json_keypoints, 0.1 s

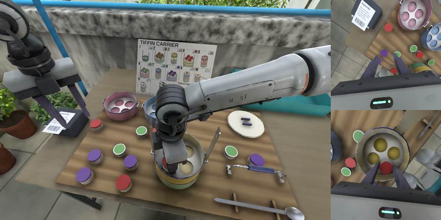R 343 19 104, 1 0 -100, -94 -34 -1, 55. L 397 317 224, 0 0 -100, 67 -74 0, 55. Base. Camera 150 9 546, 69 8 -72, 11 -99 0
{"right": {"points": [342.0, 18.7, 223.7, 377.9, 31.5, 103.9, 307.4, 6.1, 103.5]}, "left": {"points": [396.3, 317.0, 343.5, 422.0, 288.9, 223.6, 371.6, 345.1, 223.4]}, "base": [0.0, 0.0, 0.000]}

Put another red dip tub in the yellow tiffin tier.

{"right": {"points": [342.0, 18.8, 247.7, 380.7, 32.5, 127.9, 304.6, 5.1, 127.5]}, "left": {"points": [396.5, 315.1, 343.5, 422.2, 286.9, 223.6, 371.8, 343.1, 223.4]}}
